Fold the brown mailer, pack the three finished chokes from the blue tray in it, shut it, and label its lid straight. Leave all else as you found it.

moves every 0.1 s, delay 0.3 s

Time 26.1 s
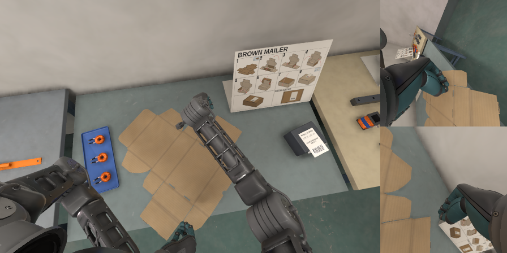C568 R516678338546589501478510597000t514539624i521548625m504549625r488551622e549622239 L491678223487589544401489492000t515459624i521449625m504450625r488449622e408637263 E526569

R500502500 L500502500
R500515499e502498502 L500515500
R500532498e502495505 L501532499
R502541497500499500500e499494507 L501541499
R501542497e493493507 L501542498
R501543497e487493507 L501542499
R500541498e480496506 L500541499
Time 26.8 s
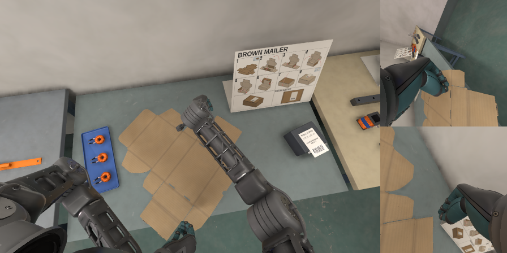C568 R517689338547588501477511597000t514539624i521548625m504549625r488551622e549620241 L492689223487589545401489492000t515459624i521449625m504450625r488449622e408637263 E526569

R501532499e479498503 L500532500
R500522499e480499501 L500522500
R500512499 L501511500
L500504500
hold
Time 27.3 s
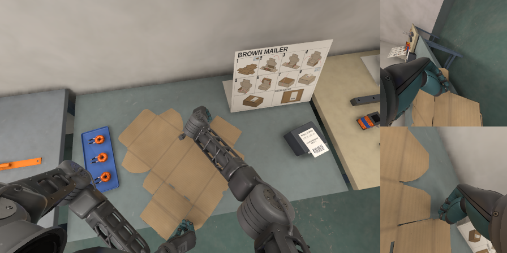C568 R517706337547588501477511597000t514539624i521548625m504549625r488551622e540617243 L492706223487588545401489492000t515459624i521449625m504450625r488449622e410638261 E526569

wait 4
Rt500504499
hold
Ri501504501
Rt501504499
Ri501504501 L499500499
R500502496t501503499 L499500502500499500500
